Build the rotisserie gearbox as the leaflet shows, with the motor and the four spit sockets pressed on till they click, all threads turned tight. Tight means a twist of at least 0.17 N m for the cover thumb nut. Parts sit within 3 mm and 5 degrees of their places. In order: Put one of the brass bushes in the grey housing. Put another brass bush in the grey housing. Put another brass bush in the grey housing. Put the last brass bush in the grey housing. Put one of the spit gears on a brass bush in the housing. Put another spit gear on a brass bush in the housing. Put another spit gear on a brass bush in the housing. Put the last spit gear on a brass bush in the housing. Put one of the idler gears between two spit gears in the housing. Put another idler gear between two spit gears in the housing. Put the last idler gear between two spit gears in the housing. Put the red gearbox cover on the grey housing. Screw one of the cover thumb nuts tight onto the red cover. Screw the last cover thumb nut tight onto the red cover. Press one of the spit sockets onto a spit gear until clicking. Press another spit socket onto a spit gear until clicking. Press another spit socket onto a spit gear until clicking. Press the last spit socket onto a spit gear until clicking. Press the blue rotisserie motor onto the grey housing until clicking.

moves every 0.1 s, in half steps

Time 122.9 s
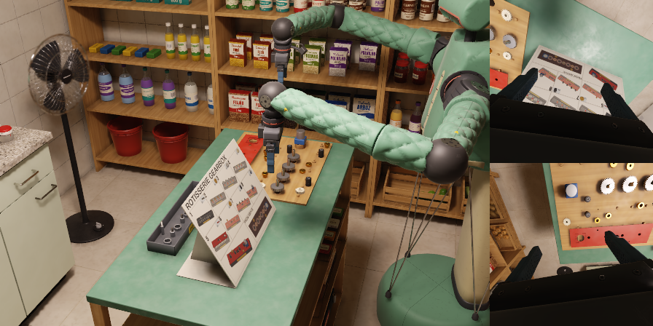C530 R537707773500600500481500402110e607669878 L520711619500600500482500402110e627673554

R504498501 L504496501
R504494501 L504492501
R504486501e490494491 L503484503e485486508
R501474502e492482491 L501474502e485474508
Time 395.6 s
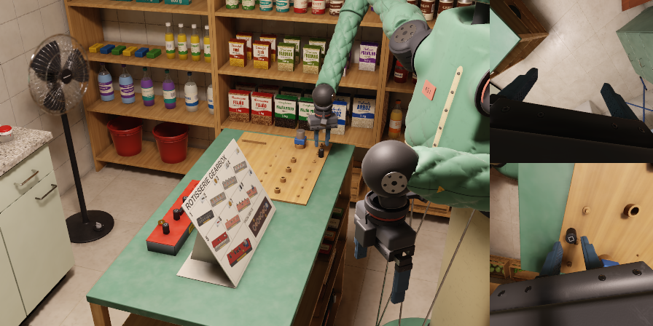C530 R575764743500600500401500487033e625614809 L555661431500600500532500405110e680624427

hold
hold
hold
R500498500
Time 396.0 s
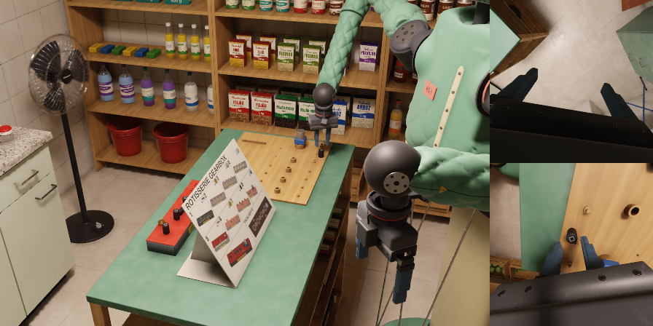C530 R575764742500600500401500487033e625614809 L555661431500600500532500405110e680624427

hold
hold
hold
R504522501
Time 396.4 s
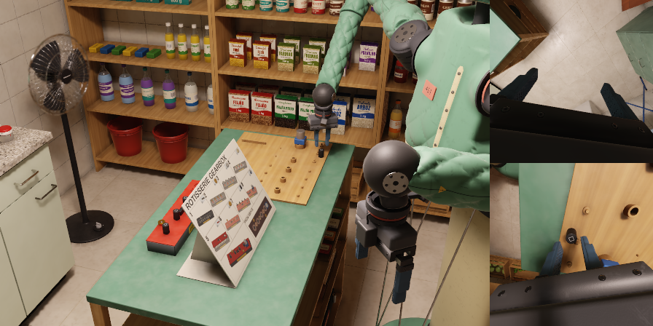C530 R575764742500600500401500487033e625614809 L555661431500600500532500405110e680624427

R503544503
R501548502
R499536502
R502520501
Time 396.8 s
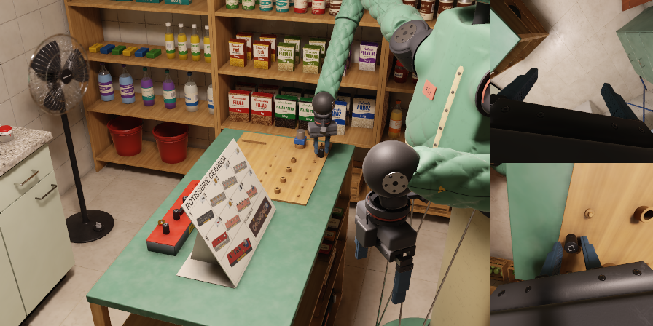C530 R575773743500600500401500487033e619619809 L555661431500600500532500405110e680623427

hold
hold
R504496501500500500468
R502498501
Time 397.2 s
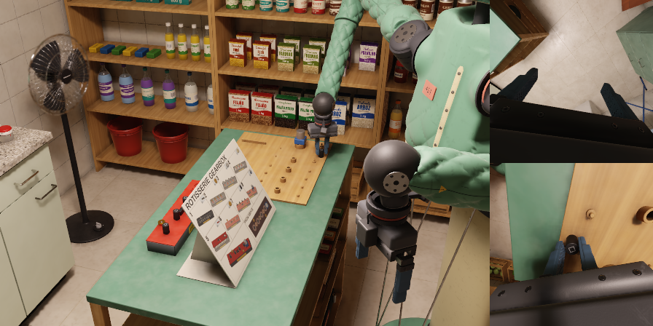C530 R575773743500600500401500486021e618620809 L555660431500600500532500405110e681624427

hold
hold
hold
hold
hold
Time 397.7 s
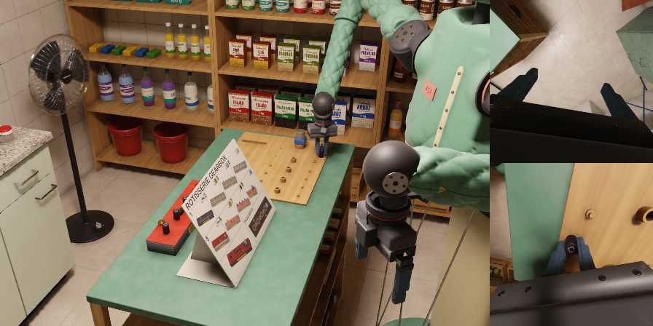C530 R575773743500600500401500486021e618620809 L555661431500600500532500405110e680624427

R500476500e515494500
R493452496e529484500
R465440483499504502500
R436444470499508502500
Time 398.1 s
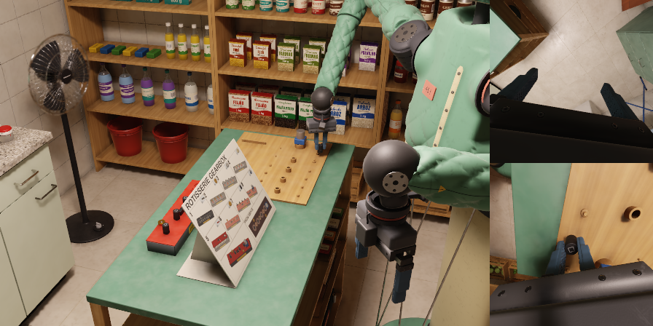C530 R572765741500600500401500487021e623617809 L555660431500600500532500405110e680624427

R413456461500512500500
R402470458500512500500
R399478455500512500500
R401482455500512500500
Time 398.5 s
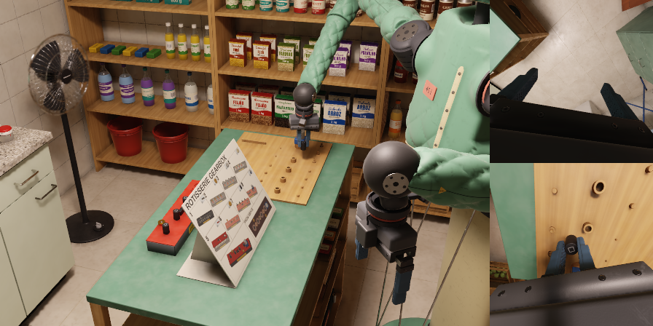C530 R553758732500600500400500496021e614624809 L555661431501600500532500405110e680624427

R399482455500514500500
R403482456499514502500
R403482454499512502500
R401484455499512502500
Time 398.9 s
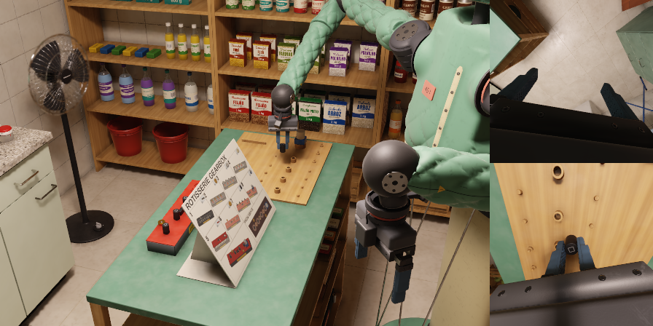C530 R532755723500600500400500505021e600634806 L555660431500600500532500405110e681624427

R397484452502512501500
R399484455502512501500
R401482455500512500500
R399482455499514502500
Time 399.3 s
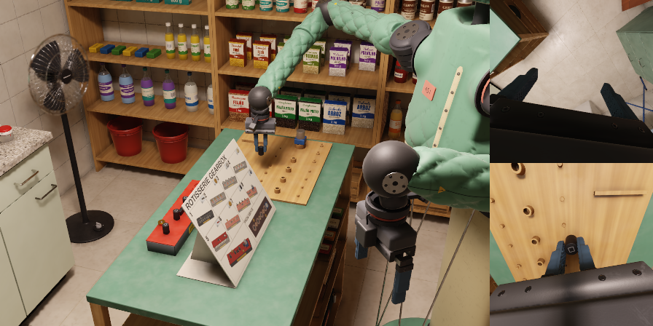C530 R510752713501600500401501514021e585644801 L555661431500600500532500405110e681624427

R403484454499514502500e415542458
R401482453499512502500
R398480450499512502500
R400484449502512501500
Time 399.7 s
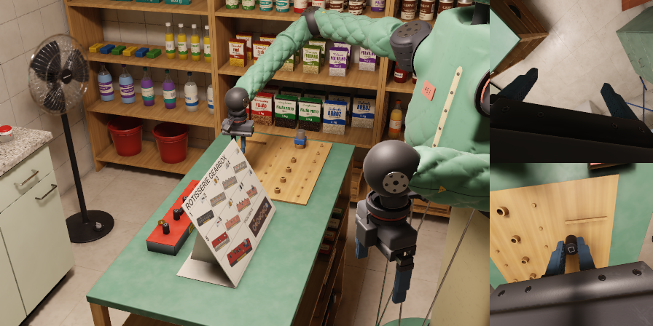C530 R489749704500600500403500523021e569652793 L555660431500600500532500405110e681624427

R404484446502514501500
R405482442499514502500
R412484440499514502500
R418486433499512502500
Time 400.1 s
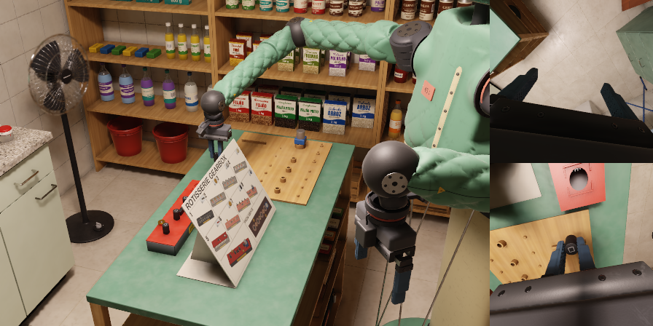C530 R469746692501600500406501533021e554659781 L555661431501600500532500405110e681624427

R428490422499512502500e415526420
R439492413501514502500e420528417
R451500406502512501500e424530414
R464512412500510500500e433532417
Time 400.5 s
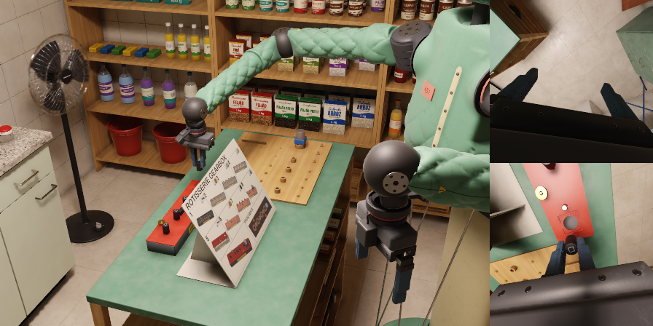C530 R455746674500600500409500541021e539664766 L555661431500600500532500405110e681624427

R477522437499508502500
R490526465
R499520489
hold
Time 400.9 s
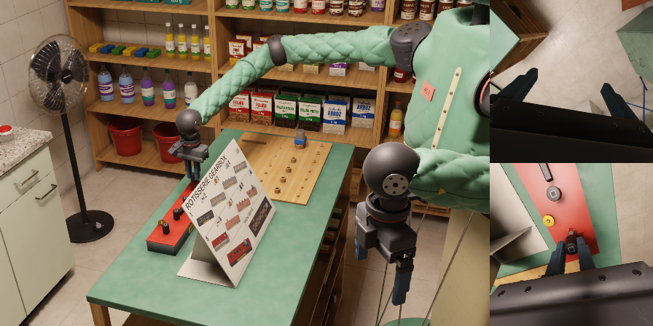C530 R452751664500600500410500545021e533667759 L555661431500600500532500405110e682624427

hold
hold
R500516500
R500534500
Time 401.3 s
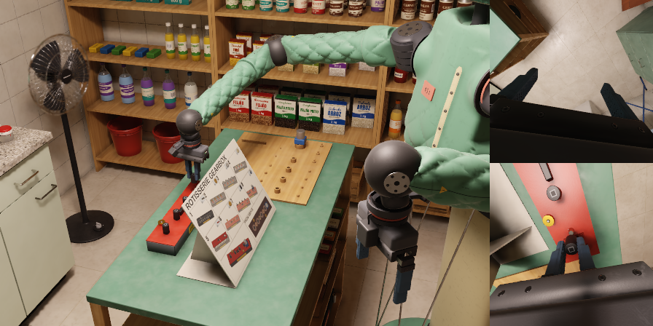C530 R452752665500600500410500544021e533668759 L556661431500600500532500405110e682624427

R502540501
R501532502
R503522503
R503514503
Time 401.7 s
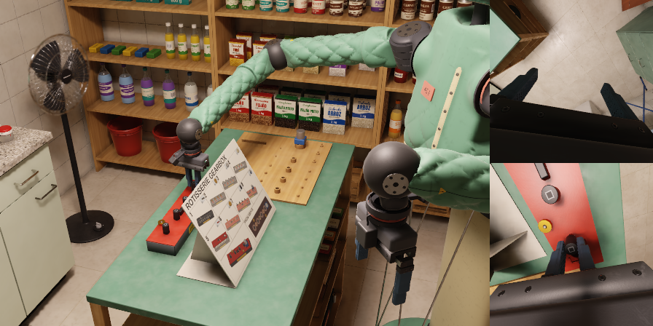C530 R452759664500600500410500544021e533671757 L555661431500600500532500405110e682624427

R503506503
hold
hold
hold
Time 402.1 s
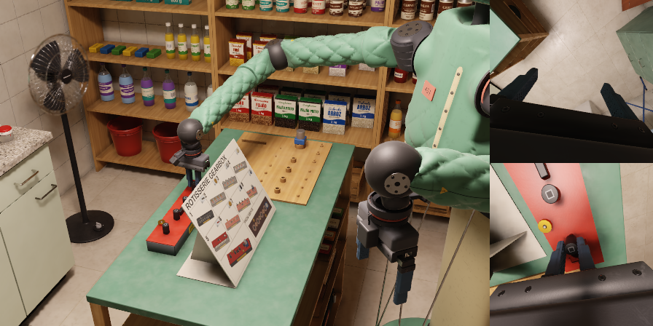C530 R452759664499600500410499544021e533671757 L556661431500600500532500405110e681624427

R503504505
R503502505
R502502507
R504502507
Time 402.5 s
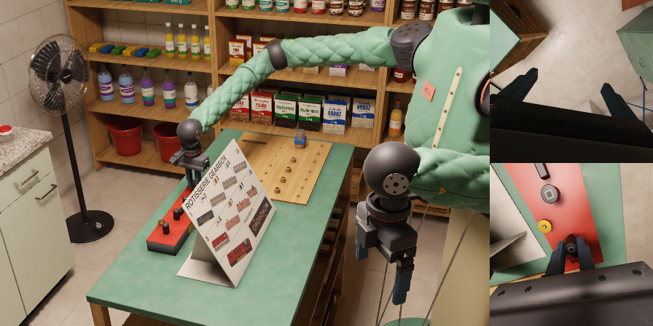C530 R452759664500600500410500544021e533671757 L555661431500600500532500405110e681624427

hold
hold
R501504502
R501506502
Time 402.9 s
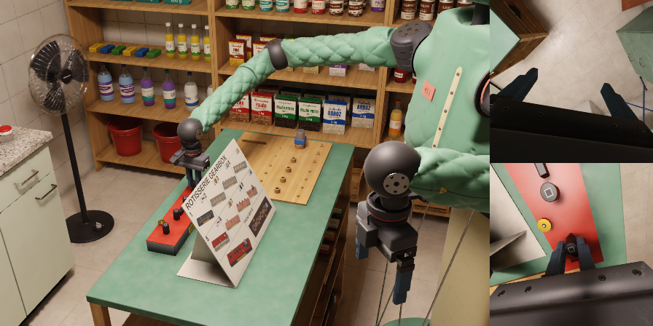C530 R452759665500600500410500544021e533671758 L555661431500600500532500405110e681624427

R501506502
hold
hold
hold
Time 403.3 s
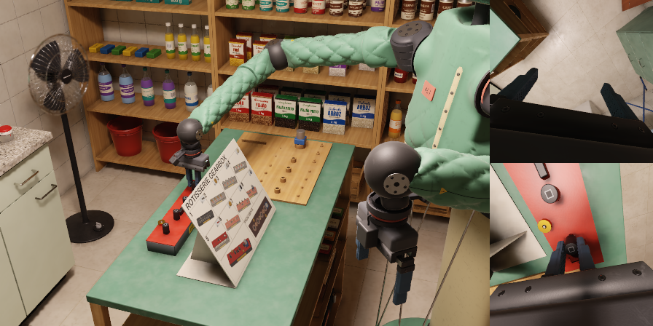C530 R452759664500600500410500544021e533671757 L555661431500600500532500405110e681624427

R504504507
R506502508
R504502507500494500500
R503502505500488500500
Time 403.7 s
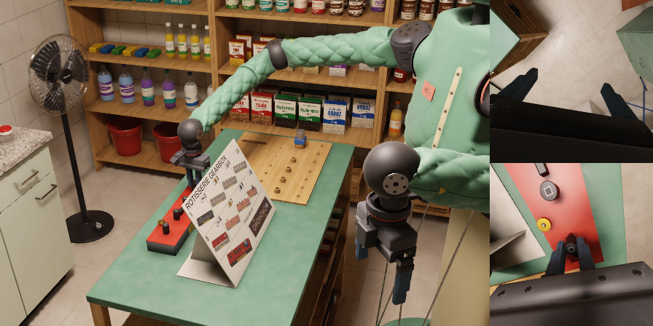C530 R452760665500600500410500543021e534671758 L555661431500600500532500405110e681624427

R501496504500488500500
R499496502500492500500
hold
R500498500500504500500
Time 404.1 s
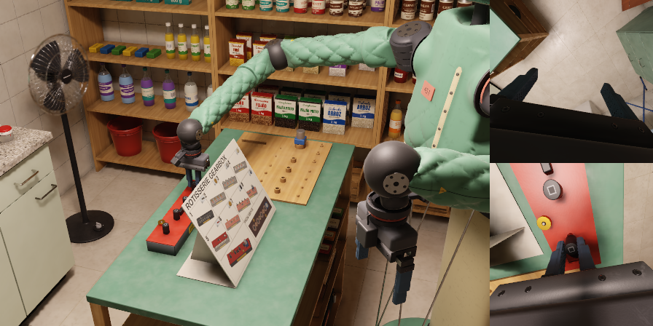C530 R452760665500600500407500537021e533671758 L555661431500600500532500405110e682624427

R500496500500512500500
R502498499500516500500
R504498499500516500500
R504498501500516500500
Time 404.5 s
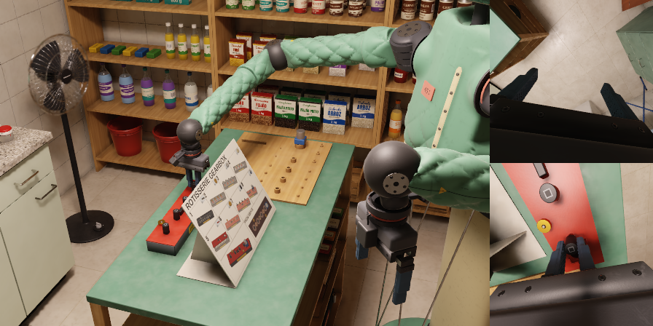C530 R452760665500600500411500546021e533671757 L555661431500600500532500405110e682624427

R504498501500514500500
R505498504500510500500
R505498504500502500500
R503498505498496499500
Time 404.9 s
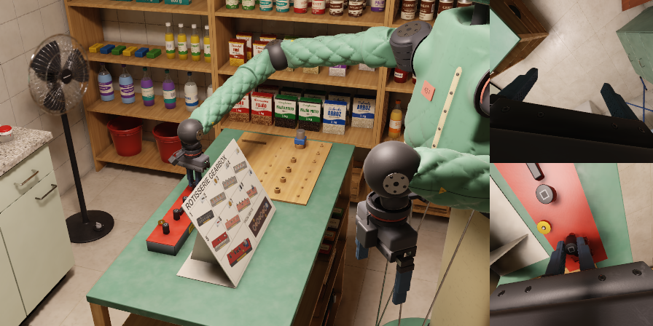C530 R453760665500600501415500552021e534671758 L555661431500600500532500405110e682624427

R503500505500488500500
R500500506500486500500
R501502504500490500500
R499504502
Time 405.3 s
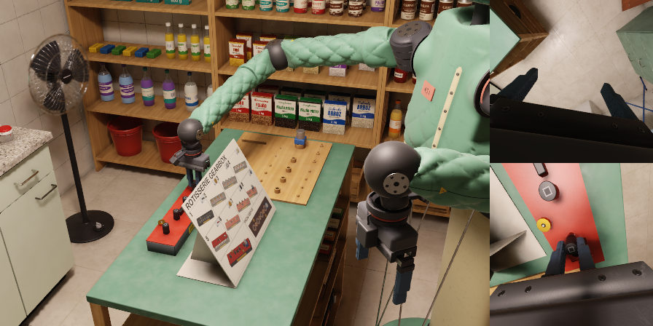C530 R452760665500600500411500546021e534671758 L555661431500600500532500405110e682624427

hold
hold
hold
R501504502
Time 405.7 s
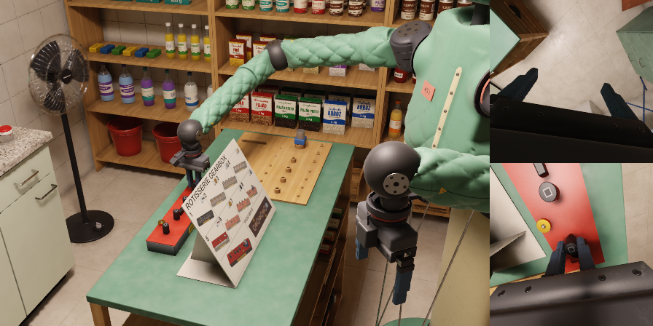C530 R452760665500600500411500545021e533672757 L555661431500600500532500405110e682624427

R501510502
R501514502
R501516502
R501516504
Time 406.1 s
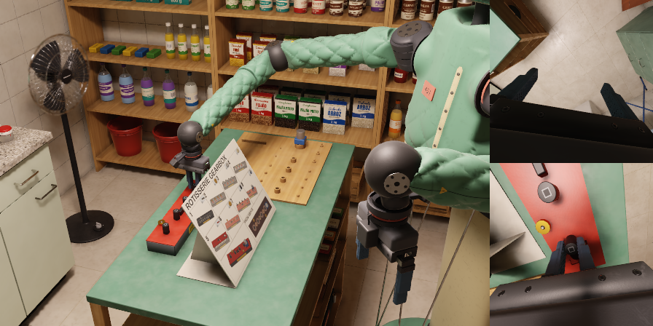C530 R452762665500600500411500545021e533672757 L556661431500600500532500405110e681624427

R501518504
R501520504
R501516502
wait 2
R501508504
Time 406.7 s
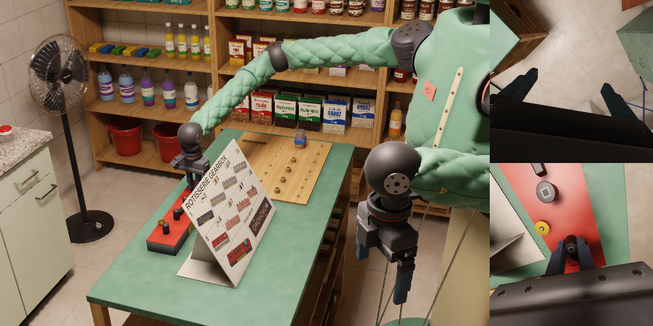C530 R452763665500600500411500545021e533673756 L556661431500600500532500405110e681624427

R501502504
R501496504
R503490503e492496491
R503486503e489494488
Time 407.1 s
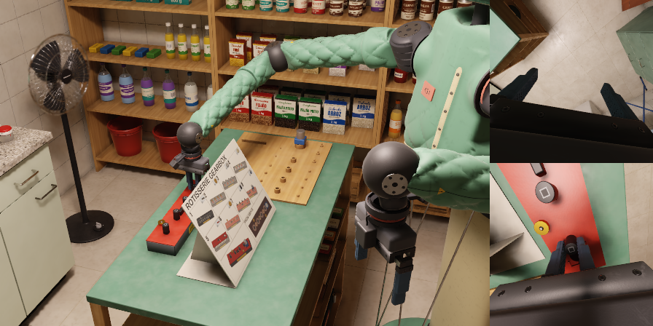C530 R452763665500600500411500545021e533672757 L555661431501600500532500405110e681624427

R503484503
hold
hold
R501494502
